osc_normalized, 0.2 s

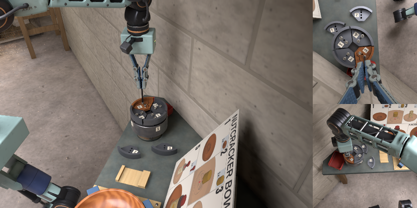R 497 286 191, 0 1 -100, -100 -4 0, 4. Base. Camera 670 -415 674, -14 77 -62, 99 16 -1

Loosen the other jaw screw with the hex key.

[0.000, 0.000, 0.000, 0.000, -0.002, 0.345, 1.00, 0.000, 0.000, 0.000]
